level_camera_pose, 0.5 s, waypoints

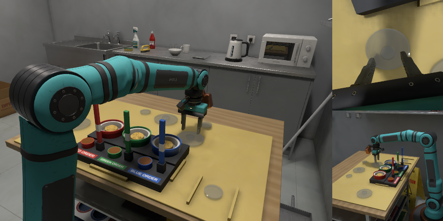R 117 461 841, 0 100 1, -89 -1 45, 58. Camera 527, 1 41 91, 100 -2 0
R529615460500600501411499545058

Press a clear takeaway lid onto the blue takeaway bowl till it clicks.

R529622460
